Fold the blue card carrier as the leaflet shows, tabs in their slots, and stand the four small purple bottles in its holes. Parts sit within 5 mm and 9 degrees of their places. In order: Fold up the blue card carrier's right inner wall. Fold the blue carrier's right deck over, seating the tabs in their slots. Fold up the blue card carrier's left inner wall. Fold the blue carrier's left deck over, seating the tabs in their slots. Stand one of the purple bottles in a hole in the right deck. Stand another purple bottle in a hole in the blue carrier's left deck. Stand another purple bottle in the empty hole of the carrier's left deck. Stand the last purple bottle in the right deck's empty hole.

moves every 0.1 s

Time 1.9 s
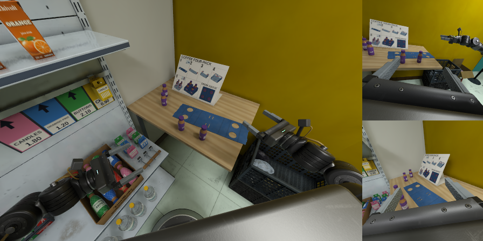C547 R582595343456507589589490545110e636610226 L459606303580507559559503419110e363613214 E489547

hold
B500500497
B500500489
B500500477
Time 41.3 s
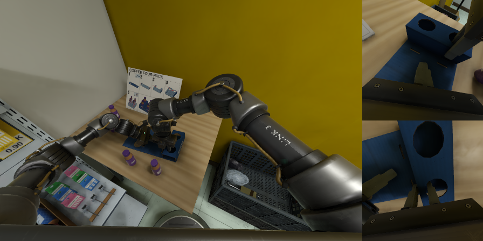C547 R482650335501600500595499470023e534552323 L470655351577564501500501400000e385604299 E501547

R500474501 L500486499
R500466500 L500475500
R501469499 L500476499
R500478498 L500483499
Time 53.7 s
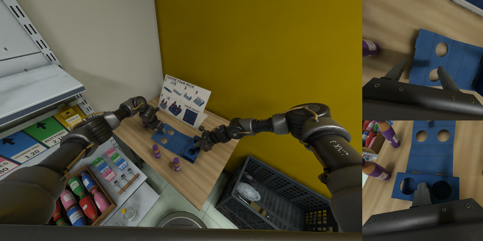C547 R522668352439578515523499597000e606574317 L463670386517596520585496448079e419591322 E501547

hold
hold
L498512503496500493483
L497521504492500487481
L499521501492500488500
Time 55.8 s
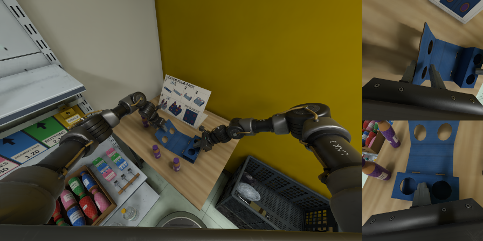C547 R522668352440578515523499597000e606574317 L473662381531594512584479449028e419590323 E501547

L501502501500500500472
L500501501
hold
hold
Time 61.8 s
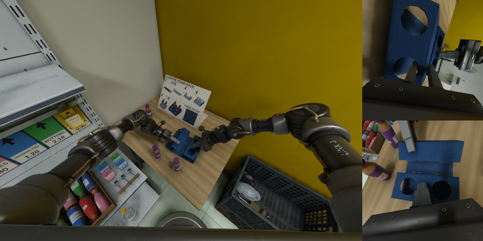C547 R522668352439578515523500597000e606574317 L497668356579559483552421468019e421604316 E501547

L496505502
L496505503
L496505503
L497504502
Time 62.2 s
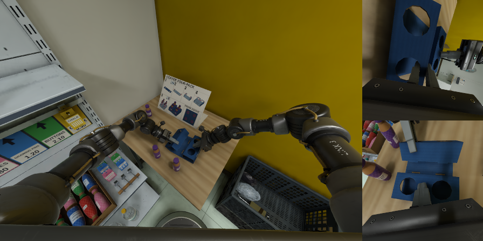C547 R522668352439578515523500597000e606574317 L496669357579559482552421467015e423603316 E501547

hold
hold
L499501501502499505500
L499501501506500510500
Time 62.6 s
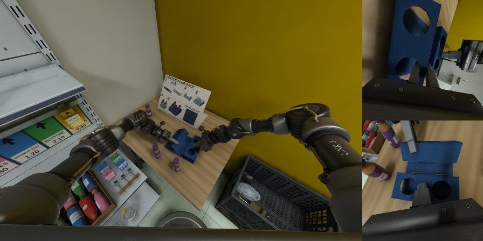C547 R522668352439578515523500597000e606574317 L495670357578560483553422467015e422604316 E501547

L499501501509500515500
L499500502510499518500
L499499502511499519500
L500499502512500519500
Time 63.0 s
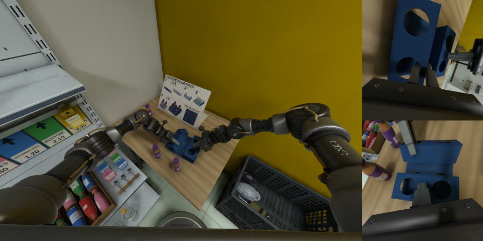C547 R522668352439578515523500597000e606574317 L496670357563577492568440458015e417605314 E501547

L500499502512500519500
L502499501512500519500
L507501497511500519500
L514503493511501519500
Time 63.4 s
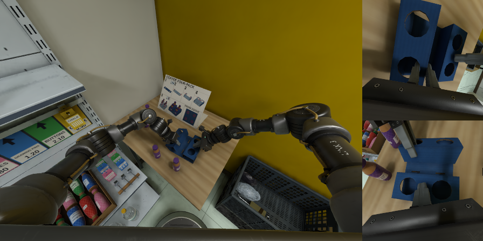C547 R522668352439578515523500597000e606574317 L497670356542591505580466451015e420603316 E501547

L518508490510501517500
L519511490509501515500
L515512492507501512500
L512510494504501508500
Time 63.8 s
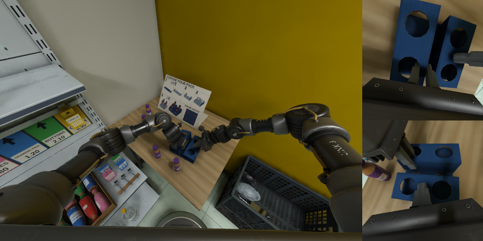C547 R522668352439578515523499597000e606574317 L503673353522596518585490448015e432603318 E501547

L507510496502500505500
L503508499502500505500
L500507501502500504500
L499505501501501503500
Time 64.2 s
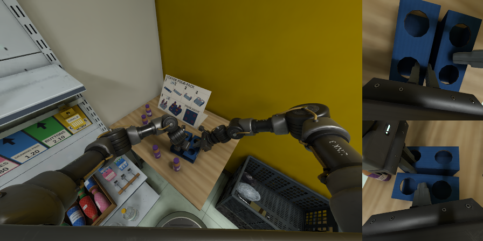C547 R522668352439578515523499597000e606574317 L504675352515596522585499448015e437603318 E501547

L498503502500501502500
L497503502501501503500
L497503503501500504500
L496503503502500505500
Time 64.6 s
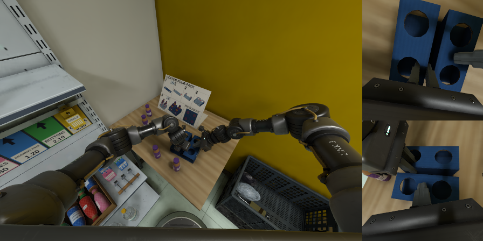C547 R522668352439578515523499597000e606574317 L504676352513596523585501447015e437603318 E501547

L496503503
L496504503
L500505501499500499500
L503506499497500497500
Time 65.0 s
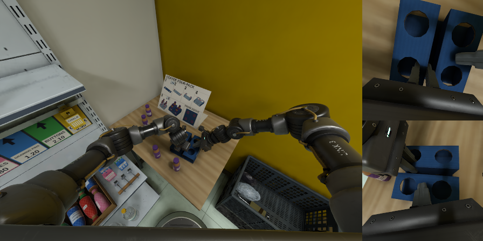C547 R522668352439578515523499597000e606574318 L503676353511596524585504447015e438603318 E501547

L503506499497500497500
hold
hold
L501503501500500499510
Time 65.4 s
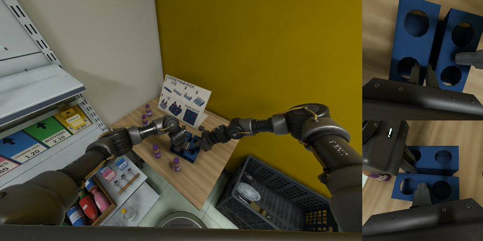C547 R522668352439578515523499597000e606574317 L504676352513596523585501447015e438603318 E501547

R502506499 L500500501500500500508
R502502499 L499495500
R502496498 L498487498500500500500
R502485499 L497475495e493481511
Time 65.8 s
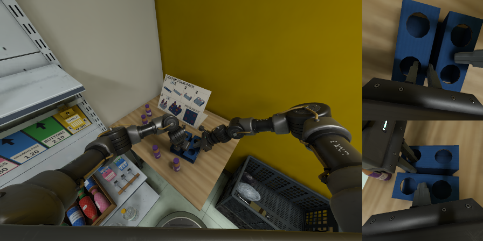C547 R522668351440579514523500597000e606573317 L503673351513596523585502447023e436602317 E501547

R501475499 L496467492e492470516
R500475500 L495469492e494468516
R500482499 L496479493e496474512
R499491500 L498490496
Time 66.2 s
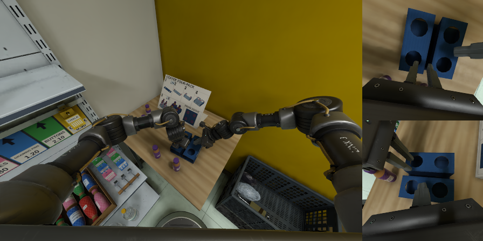C547 R522659351440579514523500597000e608567317 L502662349513596524585502447023e434591324 E501547

hold
L500500500
hold
hold
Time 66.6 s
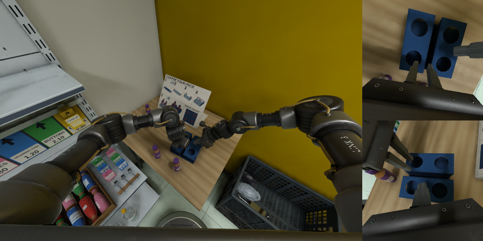C547 R522659351440579514523500597000e608567317 L502662349513596523585501447023e434590324 E501547

hold
R500500500
hold
L500500499
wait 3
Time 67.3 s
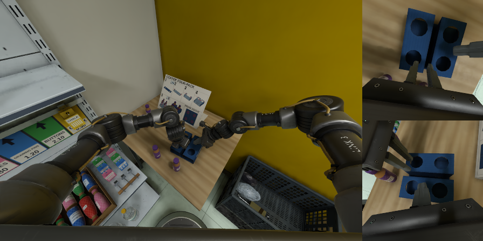C547 R522659351440579514523500597000e609567317 L502662348513596523585501447023e434590324 E501547

L499497493500500498540e493496501
R500500499500500500540 L497494484500499495540e483492502
R497498494500501501540 L493489470500498490540e468486503
R492495485501503502540 L489487457500497486537e457485501
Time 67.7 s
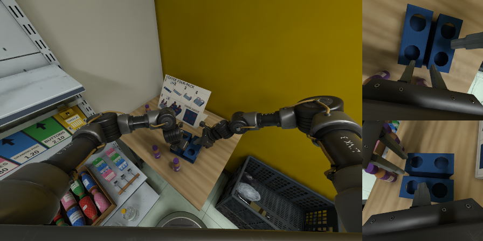C547 R522659350440579514523500597003e608567317 L501660342519595524586496448046e428587324 E501547

R485490473502506505540 L484484449500497483500e447495493
R479486461503508507540e514509491 L480484447500496482500
R476485454503509509536e513515490 L473487451501495482500
R475483452503510510500e509521490 L466492459503493485500e432528461
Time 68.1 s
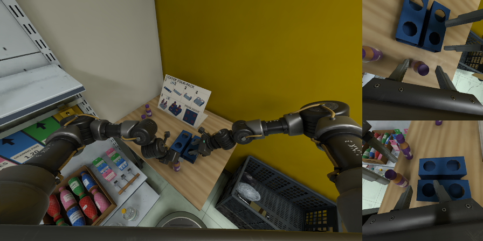C547 R515654337435573523533499594061e613570314 L493654323539588526585477453069e406588319 E501547

R475484452503510510500e505527490 L456500474506492491500e435527454
R477484456503509509500e502532489 L449508488509492498500
R483489467503507507500e500529491 L447515504511493506500
R489493478502504504500e499523492 L448520514512494512500
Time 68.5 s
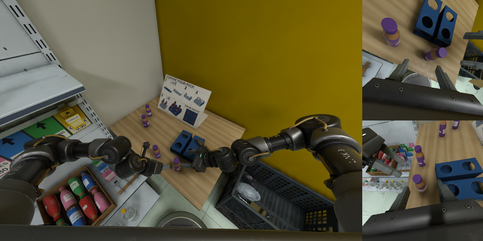C547 R506648320431564534544500590068e615581310 L475656317540583540588477459069e384597302 E501547

R495497490501502502500e499512496 L453521522512495514500
L458522523510496515500
L468517518508497512500
L479511513505498508500
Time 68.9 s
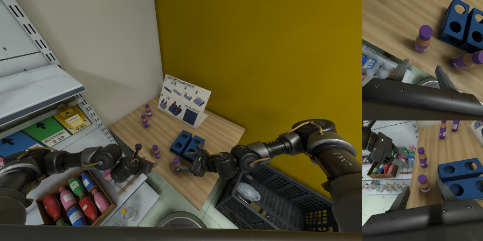C547 R504647318430562536546500589068e614584309 L458664325522582553593500462069e375601292 E501547

L490505506503499504500
L497501502
hold
hold
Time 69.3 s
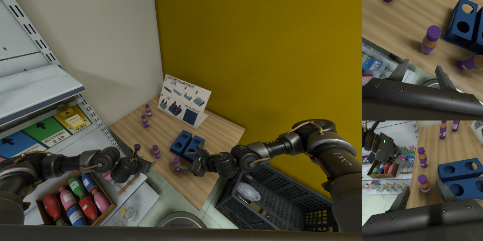C547 R504647318430562536546500589068e614584309 L455665327518581555593504463069e374602289 E501547

hold
R495504501
R490509503
R483517507
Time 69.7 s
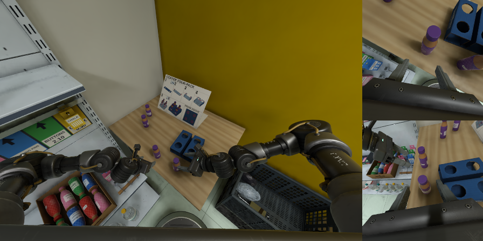C547 R502650319430562536546500589068e612586310 L455665327518581555593504463069e374602289 E501547

R478521510
R477522511
R480519509500500501500
R486514507 L500500500
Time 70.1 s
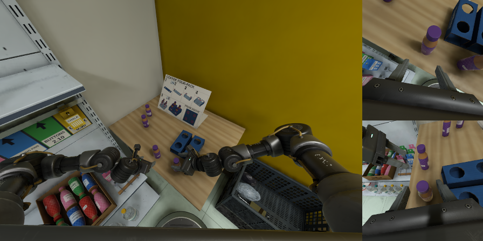C547 R494658322430562536546500589068e604592311 L455665327519581555593504463069e374602289 E501547

R491509504
R496504502
hold
hold
R500500500500500500460
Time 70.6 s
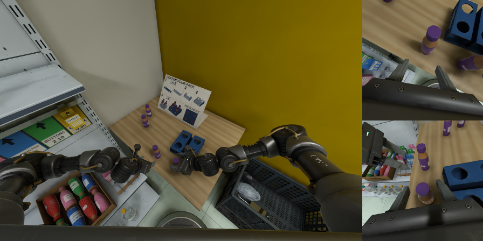C547 R492659323430561536546500589068e601594312 L455665327518581555593504463069e374602289 E501547

R500500500500500500460
R500500500500500500460
R500500500500500500460
R500500500500500500462
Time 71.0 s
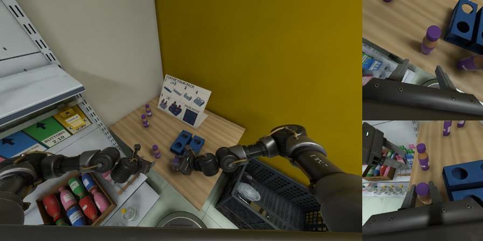C547 R492659323430561536546500589030e601594312 L455665327518581555593504463069e374602289 E501547

hold
R500498500
R501488500
R500476500
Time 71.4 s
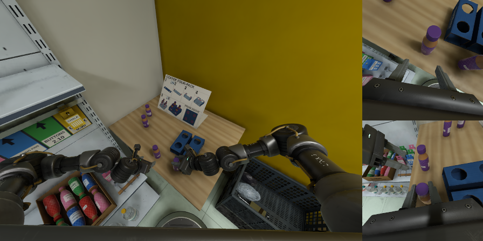C547 R492657323430562536546500589028e601593312 L455665327518581555593504463069e374602289 E501547

R500468500e500474512
R500469500e499473512
R500480500e498481508
Re500493502
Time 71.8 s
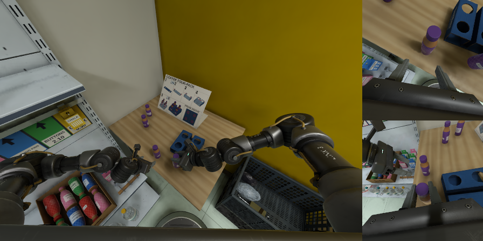C547 R492647323430562536546500589028e602584316 L455665327519581555593504463069e374602289 E501547

hold
R500499500
R500499500
hold
hold
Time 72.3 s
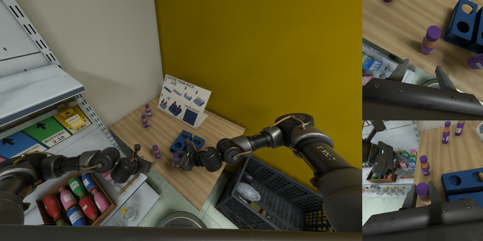C547 R492647324430561536546500589028e601584316 L455666327518581555593504463069e374602289 E501547

R501498502500503500500
R504495505500506499500
R509491511500512499500
R516488517500517499500
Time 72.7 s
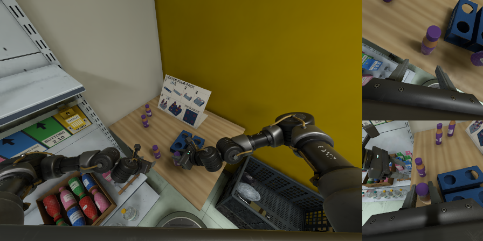C547 R494645327435562544556500583028e601583316 L455666327518581555593504463069e374602289 E501547

R526488523499520500500
R534488528499521500500
R542490533500521499500
R547492536500521499500e518480497
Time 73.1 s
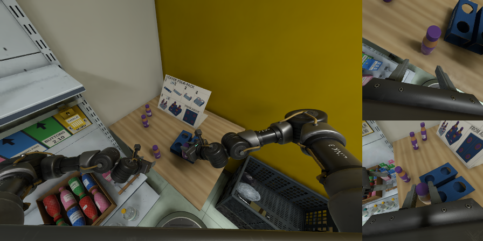C547 R508641338450563559576500565028e606578316 L455665327518581555593504463069e374602289 E501547

R549495539500522499500e518483496
R546498541501522500500e514485497
R538501541501521500500
R529504539501519500500
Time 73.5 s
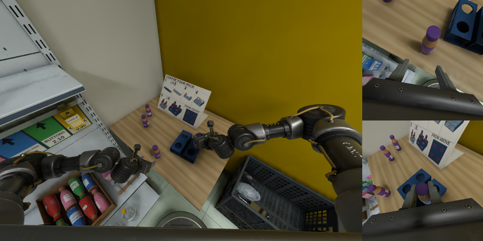C547 R525640354469562572592500540028e612572314 L455665327518581555593504463069e373602289 E501547

R517505532501515500500
R508505521501510500500
R503503511
R501500503500502500500
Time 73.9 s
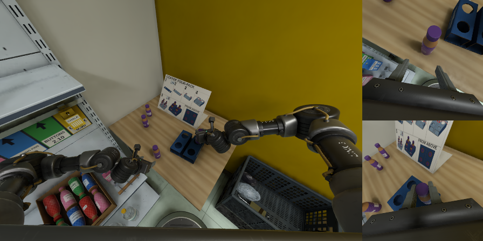C547 R529642362478562576596500528028e609573315 L455665327518581555593504463069e374602289 E501547

hold
hold
hold
hold
R497503505
